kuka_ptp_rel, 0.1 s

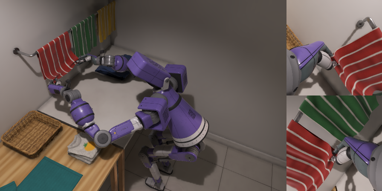R joints 111 14 -49 94 14 -69 138, 709 50 1110, 62 78 -10, 77 -63 -14, 0, tips 15 47 122, 22 54 125, 4 51 124, -12 48 122. L joints 106 58 -42 92 62 -42 108, 711 267 1109, 60 -79 -11, -78 -61 14, 0, tips 13 -46 121, 17 -56 125, 4 -55 123, -13 -53 122. Torso joints 264. Base. Camera -186 1049 2032, 27 -67 -69, -91 -42 5

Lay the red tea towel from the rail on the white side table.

R: PTP_REL {A1 0.07, A2 0.02, A3 0.07, A4 0.32, A5 0.06, A6 -0.35, A7 0.01}
L: PTP_REL {A1 0.14, A2 0.19, A3 0.12, A4 0.25, A5 0.15, A6 -0.28, A7 0.06}
